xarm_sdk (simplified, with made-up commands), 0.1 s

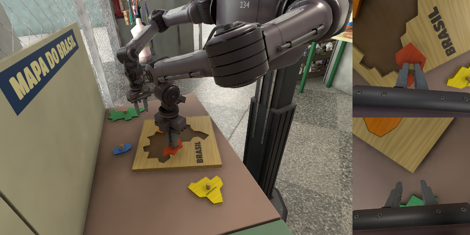R 420 -331 884, 0 0 -100, 97 22 0, 36. L 405 -2 902, 1 0 -100, -44 90 0, 11. Base. Camera 614 534 1382, -34 -77 -54, -89 45 -9
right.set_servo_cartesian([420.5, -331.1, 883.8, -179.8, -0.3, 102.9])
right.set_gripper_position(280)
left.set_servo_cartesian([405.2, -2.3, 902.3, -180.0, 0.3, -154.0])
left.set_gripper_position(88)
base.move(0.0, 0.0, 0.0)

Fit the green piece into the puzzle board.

right.set_servo_cartesian([447.9, -379.1, 883.6, -180.1, 0.0, 107.4])
left.set_servo_cartesian([360.8, -48.9, 902.6, -179.9, -0.1, -133.5])
left.set_gripper_position(0)
base.move(-0.1, 0.1, 0.0)
